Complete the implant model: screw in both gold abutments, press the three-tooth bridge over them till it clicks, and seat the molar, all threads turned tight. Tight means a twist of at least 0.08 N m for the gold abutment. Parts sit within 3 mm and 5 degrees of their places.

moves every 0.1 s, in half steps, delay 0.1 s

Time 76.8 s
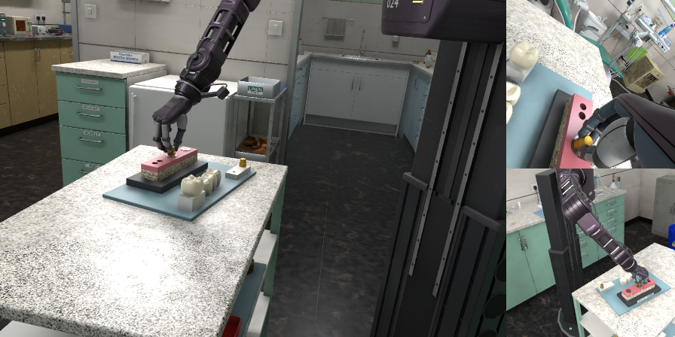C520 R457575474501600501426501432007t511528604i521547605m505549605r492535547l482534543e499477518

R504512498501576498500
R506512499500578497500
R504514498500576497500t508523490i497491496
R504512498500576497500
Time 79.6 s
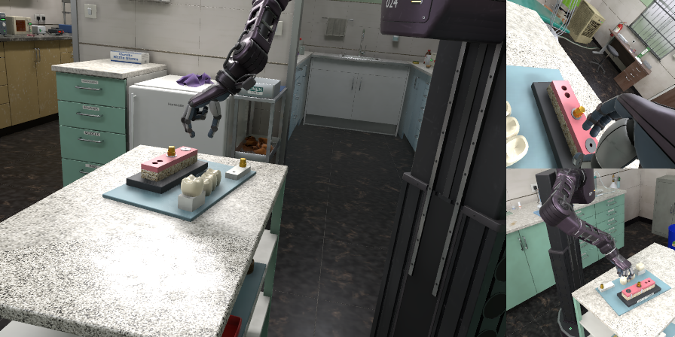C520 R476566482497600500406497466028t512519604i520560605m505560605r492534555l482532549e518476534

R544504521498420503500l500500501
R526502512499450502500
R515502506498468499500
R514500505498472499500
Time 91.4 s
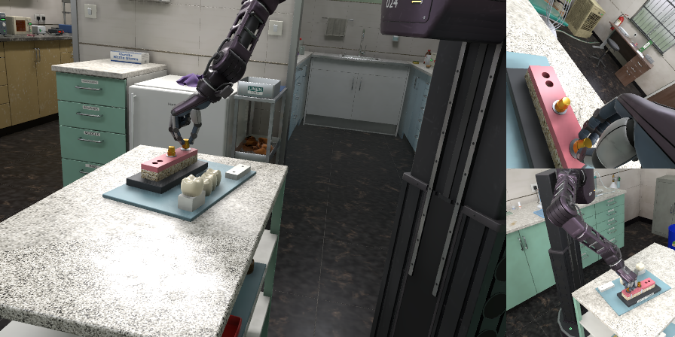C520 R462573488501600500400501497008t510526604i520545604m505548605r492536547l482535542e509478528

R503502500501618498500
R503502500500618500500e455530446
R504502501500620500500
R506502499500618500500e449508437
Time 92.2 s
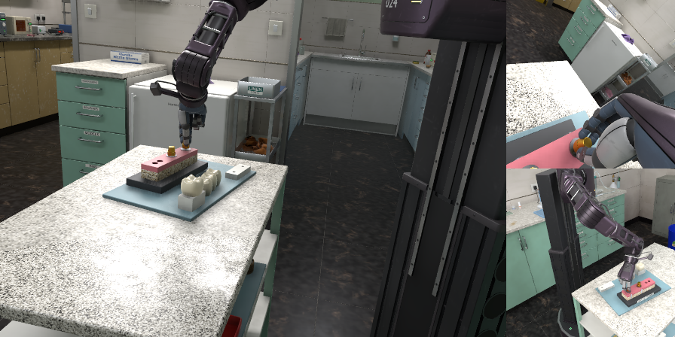C520 R462574489501600498491502600008t510526604i520545605m505548605r492536547l482535542e493484508

hold
hold
R502498497t502510497i499496498m500492496
R504498498500494500500t500503499i500499500m500497499
R504498498499468502500t500499500i500501500m500501500e501488508
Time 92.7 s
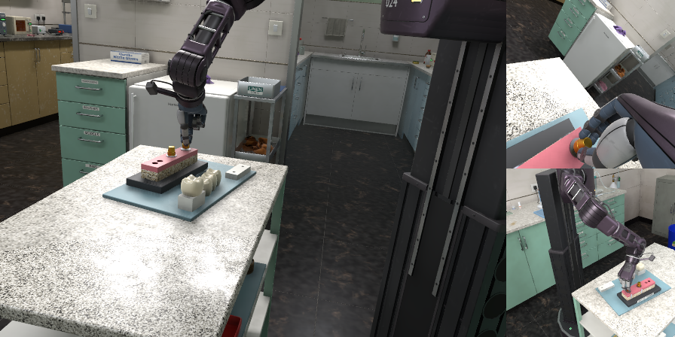C520 R462573489501600498495502600008t510527604i519546604m505548605r492536547l482535542e492484506

R505498496499438502500t500497500i500503500m500503500
R505498496500412500500t500495500i500504500m500505500
R505500496500396500500t500496500e536492555
R504500498500388500500t500499500i500501500e555498571
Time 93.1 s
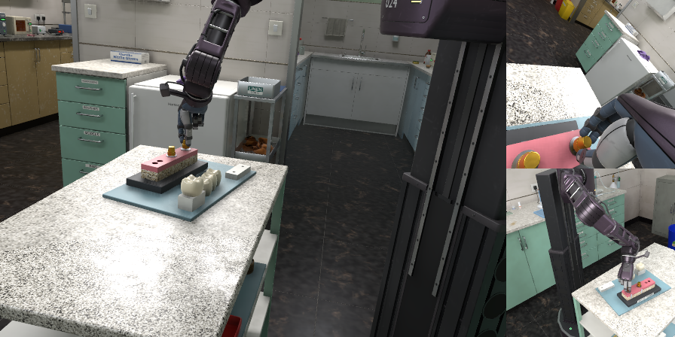C520 R463573488501600498459502591014t510524604i520550605m505551605r492536547l482535542e493481510

R503498500500386500500e567502575
R501498498500384500500i499500499e569494571
R500498500499388502500
R500498500499388502500
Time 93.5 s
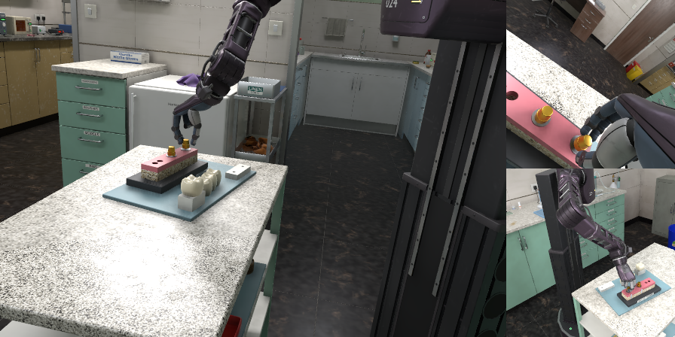C520 R463573488503600500403503524017t510522604i519552605m505553606r492536547l482535542e507480526

R500498500499386502500
R500498500499386502500
R500498500499386502500i501501501m500502500r500499501l500499501
R498498499499388502500t501500500i501502501e468484479
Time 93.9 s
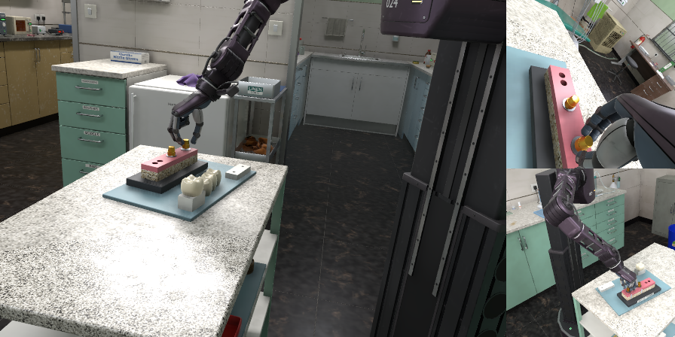C520 R463574488502600501415502447017t510523604i519552604m505553606r492536547l482535542e510476529

R497496498500388500500r500500501e469502474
R501498498501386498500t502501500i500502500r500498503l501499504e475524474
R506500502502388497500r500499505l500500503
R504500501501388498500i500501500m501500500r500500504l500499503
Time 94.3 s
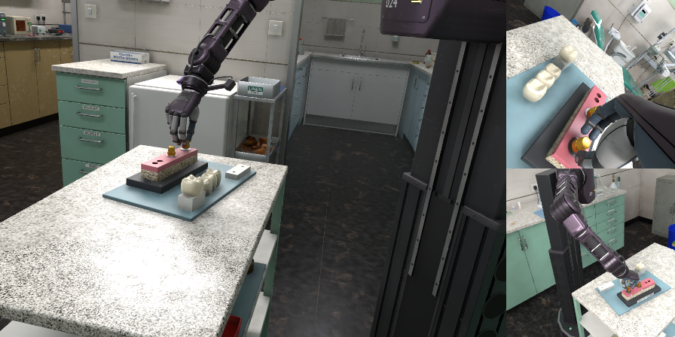C520 R463573488500600502479502402019t511523604i520554605m505555606r492534550l482534545e504479523

R502498497500388500500r500500502
R502498494500388500500t501500500r500500502l500500501
R504498495501386498500l500500501
R502498497501386498500r500500502l501500501
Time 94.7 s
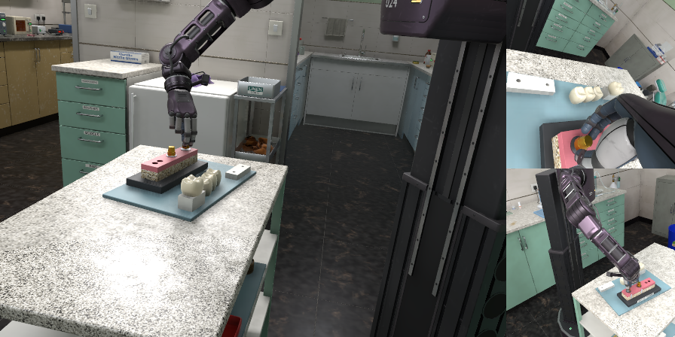C520 R463573489498600502556502417019t512523604i520555605m506555606r492534554l482533547e494484510

R502498497501388498500l500500501
R502498497500386500500l500500501
R502498497500386500500l500500501
R502498497500386500500
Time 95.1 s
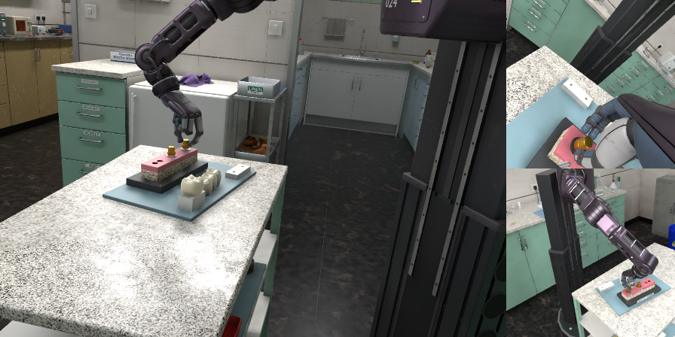C520 R463573489498600500596502472019t513523604i520555605m506555606r492534555l482533548e489486501

R502498497500390500500l501500501e478474466
R502500497500402500500
R502498497502420501500
R502498497502452501500
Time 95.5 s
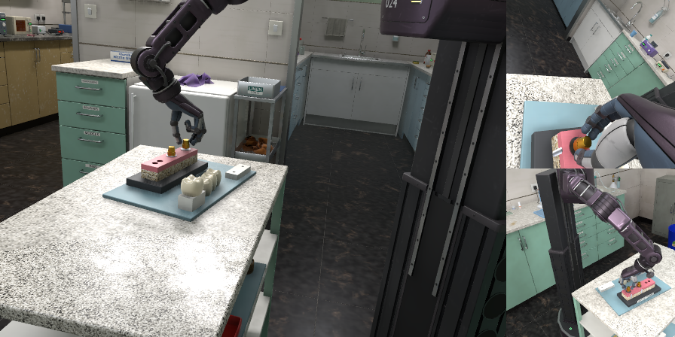C520 R463573488499600498585502553019t513523604i520555605m506555606r492534555l482533550e485480493

R503498500500480500500
hold
hold
hold
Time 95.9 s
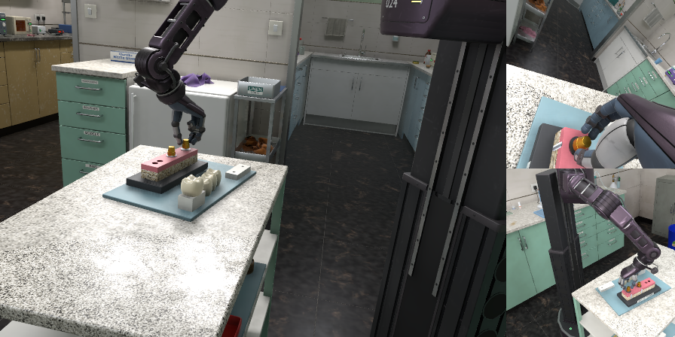C520 R463573488499600498575502566019t513523604i520555605m506555606r492534555l482533550e484479493

R502498497502482501500t500504500i500496500m500494500
R502500497502464501500
R504500498500462500500t500504500i500495500m500494499
R503498500500472500500t500504500i500495500m500494499
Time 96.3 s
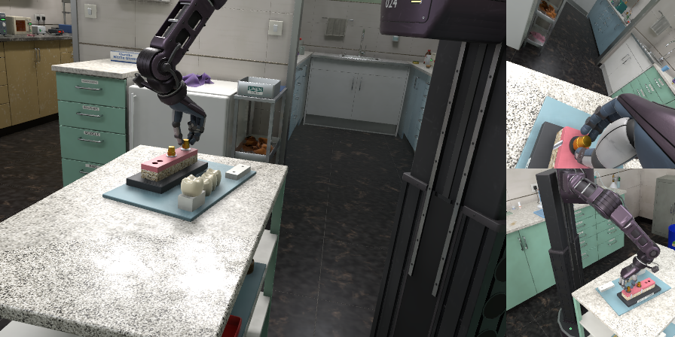C520 R463573488498600498567502574013t513526604i520552605m506551606r492534555l482533550e484478493

R501498498500480500500t500499500i500495500m500496500
R501498498500486500500t500503499i500499499m500498499
R501500498500492500500t501509497i499497498m499496497r500500499l500500499
R501500498500500500500t501515495i499495497m499494496r500500497l500500498
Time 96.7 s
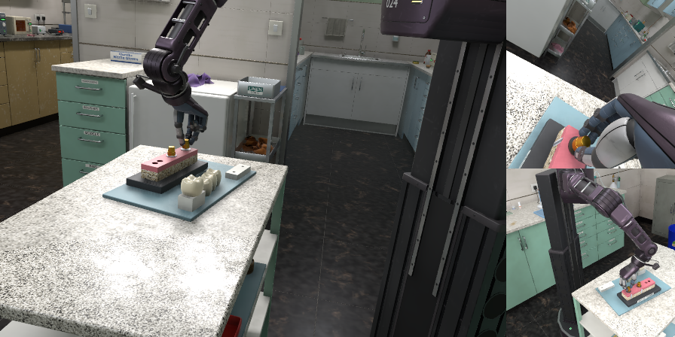C520 R463573488499600498553502584010t513526604i520549605m506549606r492534555l482533550e484477493

R501498498500530500500t501515495i499494498m499493496
R501498498500564500500l500500498
R503498500500594500500t502513496m500492496r500500498l500500498
R503498500500610500500r500500498
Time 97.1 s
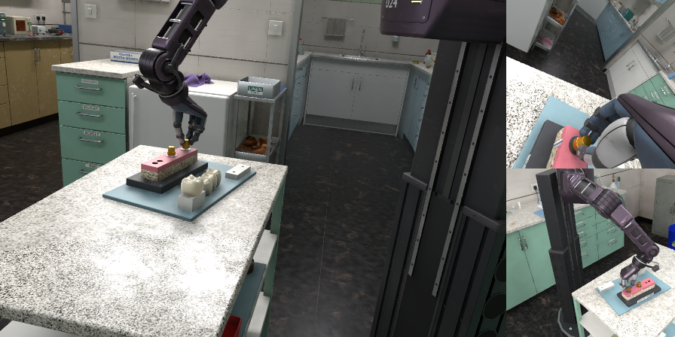C520 R463573488499600498575502566008t512528604i520549605m505549605r492534552l482533547e485480494

R503498500500620500500t503513496r500500498l501501498
R503498500502620501500
R503500500502622501500r500500498l500501498
R503500500500620500500
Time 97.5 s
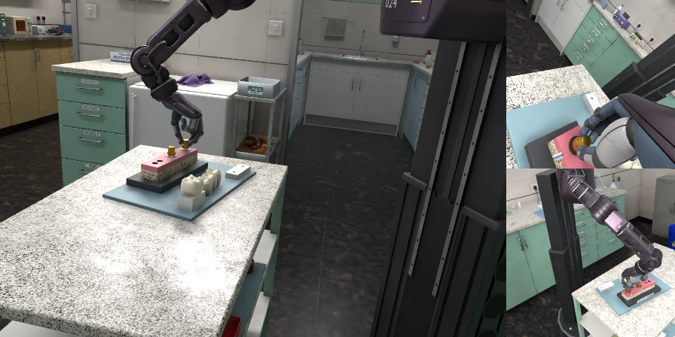C520 R463573488498600500600502499008t512528604i520549605m505549605r492534550l483534545e487485497

R504498501499620502500e531496566
R504498501502620501500r500501498l500501499
R504498501502622501500
R504500501500622500500
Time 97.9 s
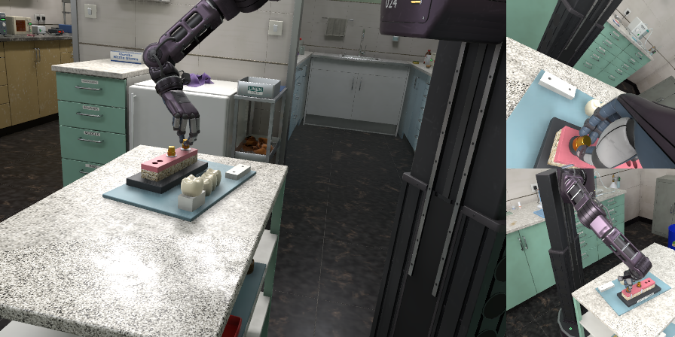C520 R462574488499600502557502418008t512528604i520548605m505549605r492535548l482535543e496483513

R504500501500622500500
R506500499500620500500t504513495r499501499
R504500498500620500500
R504500498500622500500
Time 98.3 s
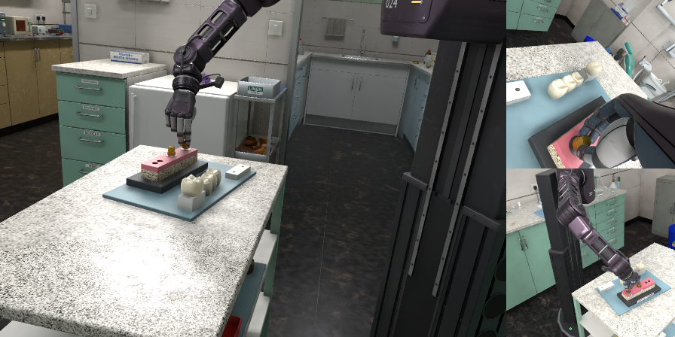C520 R462574488500600502476502403008t512528604i520549605m505549605r492536547l482535543e507479526

R504498498499620502500
R504498495499620502500e507486508
R504498495500620500500e512514507
R507500498501622496500
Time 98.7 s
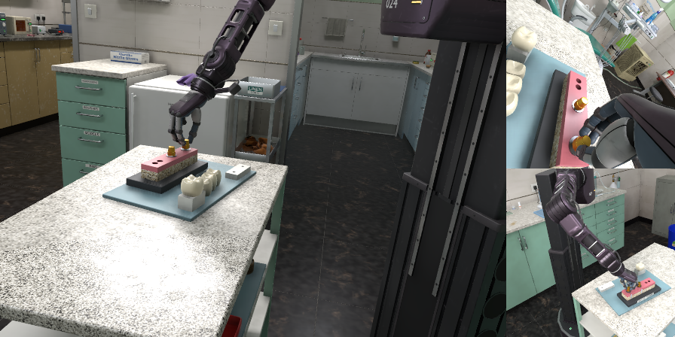C520 R462573488500600500417501445008t512527604i520548605m505548605r491536547l482535543e509475528

R505500496500620497500
R504500495500620500500
R504500495500620500500
R504500495501618498500e450528443
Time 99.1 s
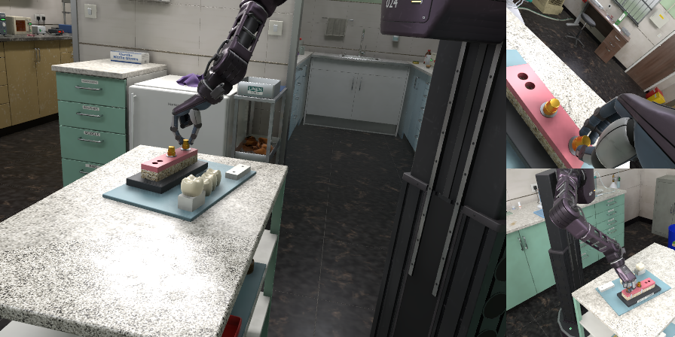C520 R463574489502600499407502536008t513528604i520548605m505548605r491536547l482535543e505483523

R504500495501620498500
R502500494501618498500e449512434
R502500494500608500500e447494433
R501498496500588500500e454484441
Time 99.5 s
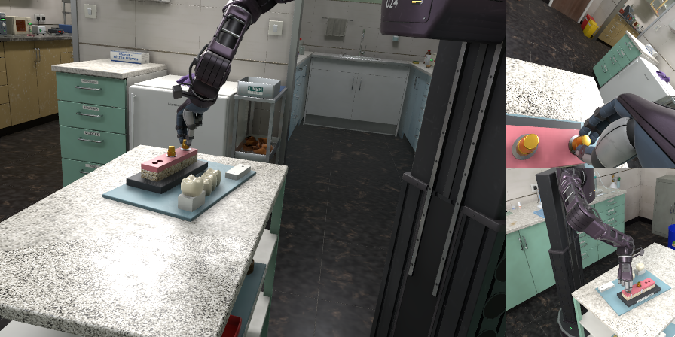C520 R463574489501600498455503589008t513528604i520549605m505548605r491536547l482535543e497486514

R501498496502552501500
hold
hold
hold
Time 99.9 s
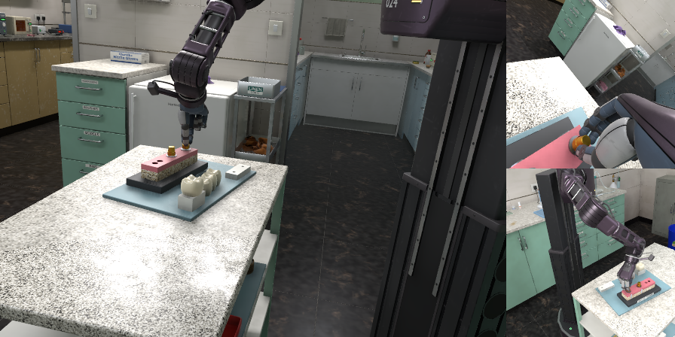C520 R463574489500600498496502600008t513528604i520549605m505548605r491536547l482535543e491484506

R500498497t501507498i499497499m500496499
R500498497500494500500t499500500i500499500m500499500
R500498497500468500500t500498500i500502500m500502500e503490510
R500500497500438500500t500496500i500504500m500504500
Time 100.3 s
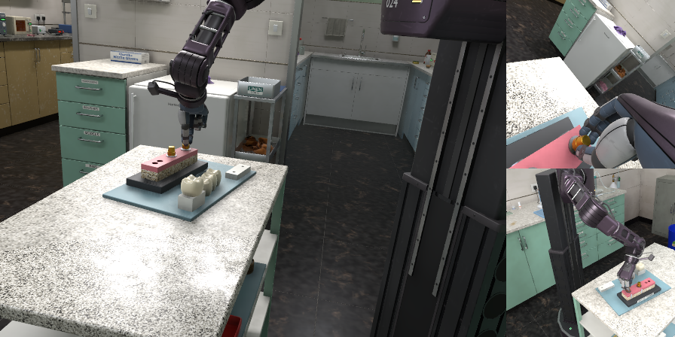C520 R463573489500600498492502600010t513527604i520549605m505549605r491536547l482535543e492483506

R500500497500410500500
R504500498498396499500t500499500i500502500
R504500498498390499500e553496570
R503498500500386500500i500502500m500502500r500499503l500498502e568506576
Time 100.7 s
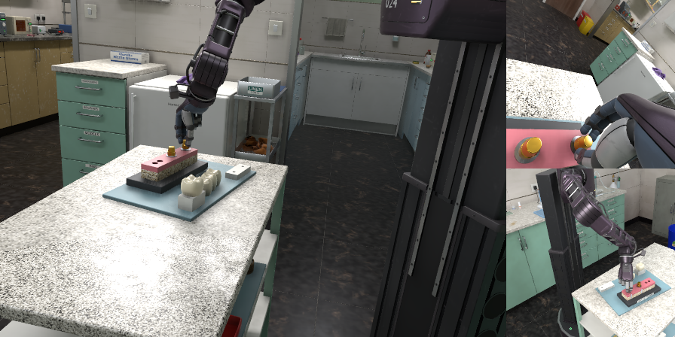C520 R463574488502600498442502581016t513524604i520553605m505552605r491536547l482535543e495481512

R502498501500386503500m500502500
R502498501499388502500m500502500r500499503
R501498498499388502500t500499500r500499504l501499502
R501498498499386502500t500499501r500499504l501499502
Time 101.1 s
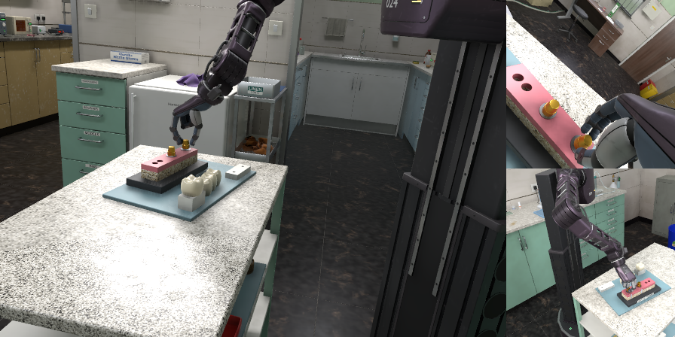C520 R463574488503600500401502515017t513524604i520555605m505554605r491535550l482534545e507480525

R501498498500388500500r500500504l501500504
R500498500500388500500r500500502l500500503
R498498499498388499500r500500502e476488482
R500498497498388499500l500500501
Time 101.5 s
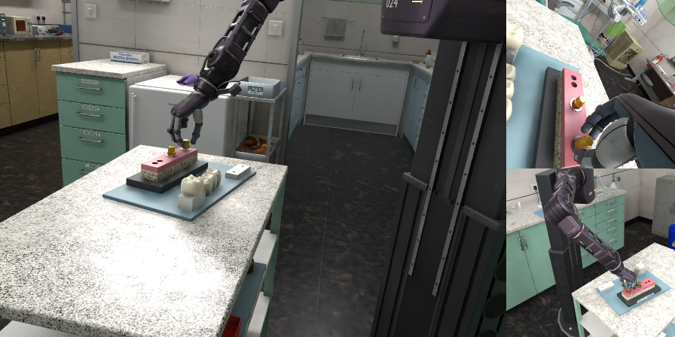C520 R463574488501600502421502439019t513523605i520555605m505555605r491534554l482533549e510476529

R504500498501388498500e478524476
R504500498500388500500
R504500501501386498500
R502498497501388498500
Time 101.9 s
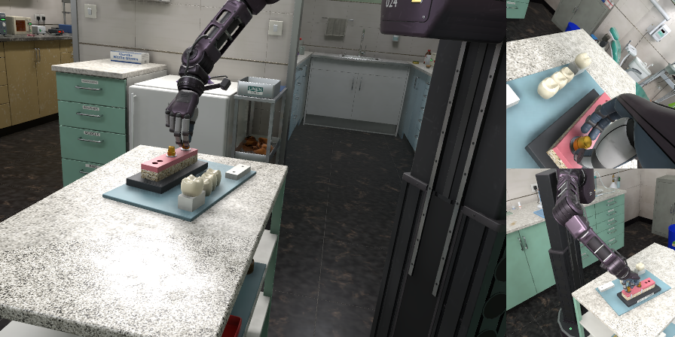C520 R463574489499600502499502400019t513523605i520555605m505555605r491534555l482533550e502481520

R501498496501388498500
R501498496500388497500
R504498495500388497500
R505498496500388500500
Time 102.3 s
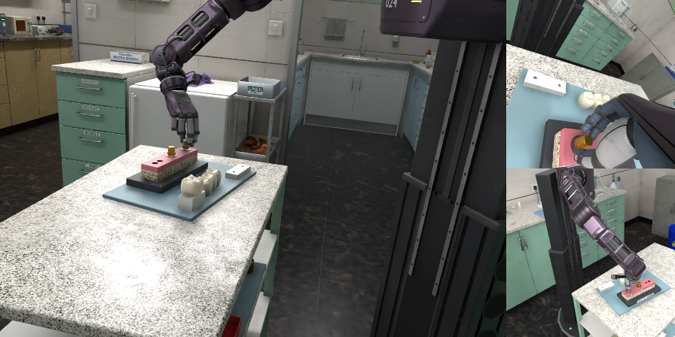C520 R463574489498600501564502423019t513523605i520555605m505555605r491534555l482533550e494485510

R502498497500384500500
R502498497500386500500e471490446
R502498497502386501500
R502498497502390501500
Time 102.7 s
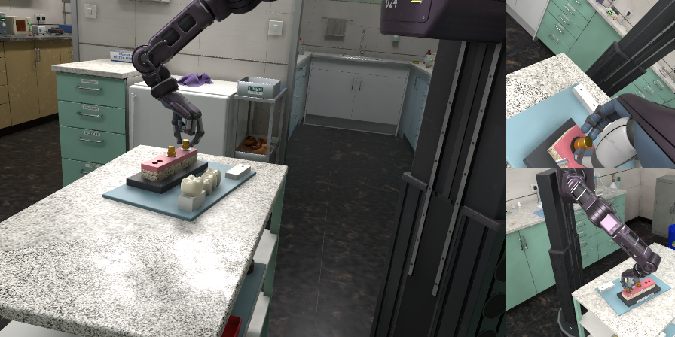C520 R463574489498600499600502502019t513523605i520555605m505555605r491534555l482533550e486484496

R502498497500400500500
R502498497500418500500
R503498500500452500500
hold
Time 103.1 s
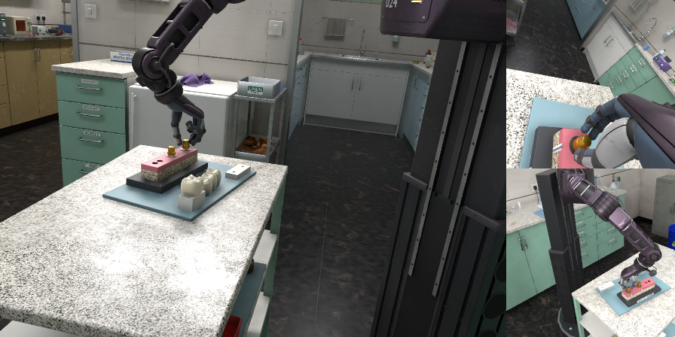C520 R463574488499600498578502563019t513523605i520555605m505555605r491534555l482533550e485480494

hold
hold
R504500498502482501500t500506500i500495500m500495500
R504500498502464501500
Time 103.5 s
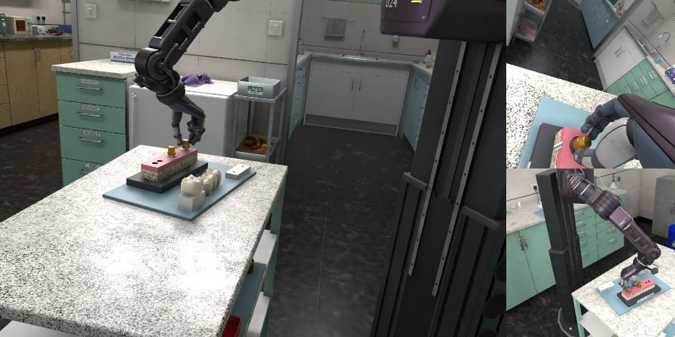C520 R463574488499600498576502565019t513523605i520555605m505555605r491534555l482533550e485480494

R502498497500462500500t500506500i500495500m500495500
R501498498500470500500t500501499i500495500m500495500
R503498500500480500500i499500500m500495500
R503498500500486500500t500507498i499498499m500498499
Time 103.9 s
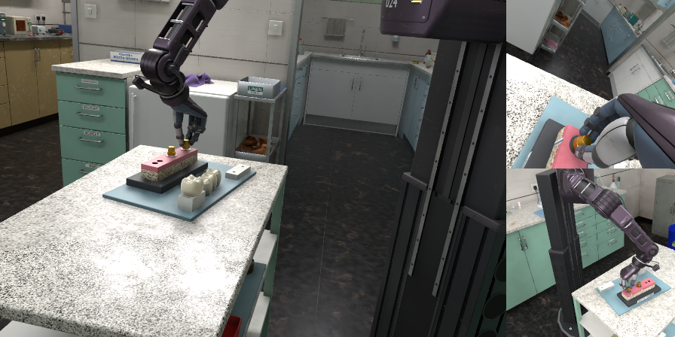C520 R463574488499600498557502582010t513527605i521550606m505549606r491534555l482533550e484478494

R501500498500492500500t501514496i499496498m500497497r500500498l500500499
R501500498500500500500t501519494i499493497m499495496l501500498
R503498500502530501500m499493496r500500497
R503498500502564501500t501516495l501501498
